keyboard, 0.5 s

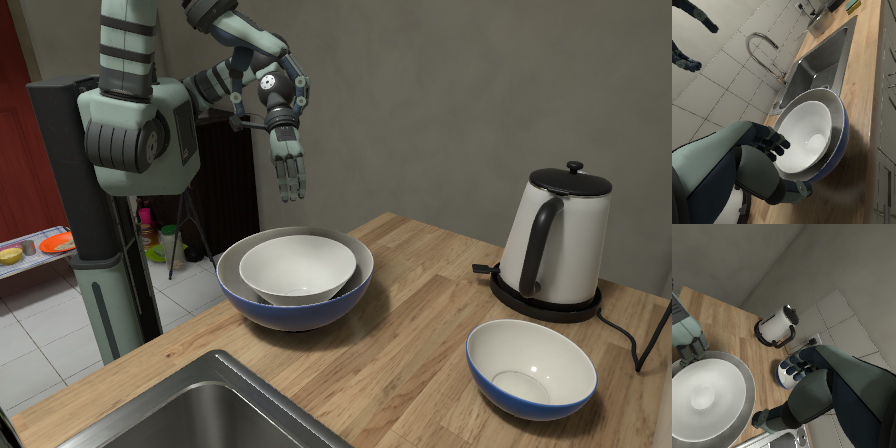R -89 99 566, 2 100 0, 100 -2 6, 64, tips 13 1 104, 18 77 105, 3 78 105, -10 78 102. L -93 276 712, 5 99 -14, -26 15 95, 48, tips 13 -8 104, 18 -68 105, 4 -68 105, -11 -69 102. Camera 443, 0 43 90, 100 0 0

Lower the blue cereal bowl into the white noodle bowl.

R> d75 f73 s42 k1 e4 l4 x22 thumb 0 5 0 index 0 -6 0 middle 0 -6 0 ring 0 -6 0 L> a6 r38 w47 i1 q20 j2 z32 thumb 0 13 -1 index 0 -16 -1 middle 0 -17 0 ring 0 -16 0
